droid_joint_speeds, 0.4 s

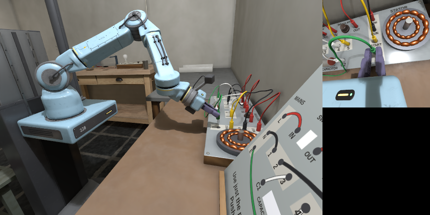R joints -39 62 -52 111 -13 -51 -105, 701 25 85, 84 0 -54, 0 -100 -1, 11. Torso joints 514. Base. Camera 693 -494 304, -31 88 -35, 95 31 -7

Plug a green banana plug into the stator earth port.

[0.02, 0.06, 0.02, -0.04, 0.04, -0.01, 0.00, 1.00, 0.000, 0.000, 0.000, 0.000]
